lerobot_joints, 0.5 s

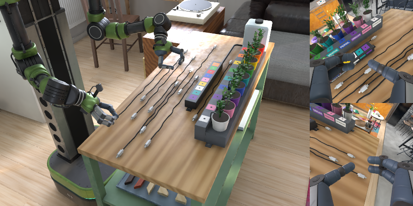R joints 19 -9 113 51 -96 20, 534 -221 945, 81 25 -53, 47 -81 34, 26, tips 0 -22 130, 12 21 130, -12 21 130. L joints 19 -9 114 51 -95 21, 533 211 947, 81 -23 -54, -47 -81 -35, 27, tips 0 22 129, 12 -22 130, -12 -22 130. Torso joints 677. Base. Camera 1143 -781 1627, -48 63 -61, 82 57 -6
{"right_j1.pos": 19.5, "right_j2.pos": -8.7, "right_j3.pos": 113.1, "right_j4.pos": 50.9, "right_j5.pos": -95.6, "right_j6.pos": 19.6, "right_grip.pos": 21, "right_thumb_x.pos": 0.0, "right_thumb_y.pos": -22.4, "right_thumb_z.pos": 129.7, "right_index_x.pos": 11.5, "right_index_y.pos": 21.1, "right_index_z.pos": 130.4, "right_middle_x.pos": -11.5, "right_middle_y.pos": 21.1, "right_middle_z.pos": 130.4, "left_j1.pos": 19.1, "left_j2.pos": -9.1, "left_j3.pos": 113.6, "left_j4.pos": 50.7, "left_j5.pos": -95.0, "left_j6.pos": 20.6, "left_grip.pos": 21, "left_thumb_x.pos": 0.0, "left_thumb_y.pos": 22.5, "left_thumb_z.pos": 129.3, "left_index_x.pos": 11.5, "left_index_y.pos": -21.6, "left_index_z.pos": 130.3, "left_middle_x.pos": -11.5, "left_middle_y.pos": -21.6, "left_middle_z.pos": 130.3, "t1.pos": 677.4, "forward.pos": 0.0, "left.pos": 0.0, "turn_left.pos": 0.0}

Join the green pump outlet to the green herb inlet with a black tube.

{"right_j1.pos": 19.6, "right_j2.pos": -8.4, "right_j3.pos": 112.6, "right_j4.pos": 50.9, "right_j5.pos": -95.5, "right_j6.pos": 19.4, "right_grip.pos": 21, "right_thumb_x.pos": 0.0, "right_thumb_y.pos": -22.7, "right_thumb_z.pos": 129.4, "right_index_x.pos": 11.5, "right_index_y.pos": 20.5, "right_index_z.pos": 130.2, "right_middle_x.pos": -11.5, "right_middle_y.pos": 20.5, "right_middle_z.pos": 130.2, "left_j1.pos": 18.8, "left_j2.pos": -8.8, "left_j3.pos": 113.3, "left_j4.pos": 50.5, "left_j5.pos": -94.8, "left_j6.pos": 20.8, "left_grip.pos": 22, "left_thumb_x.pos": 0.0, "left_thumb_y.pos": 22.9, "left_thumb_z.pos": 129.5, "left_index_x.pos": 11.5, "left_index_y.pos": -21.8, "left_index_z.pos": 130.4, "left_middle_x.pos": -11.5, "left_middle_y.pos": -21.8, "left_middle_z.pos": 130.4, "t1.pos": 677.4, "forward.pos": -0.5, "left.pos": 1.2, "turn_left.pos": 0.0}
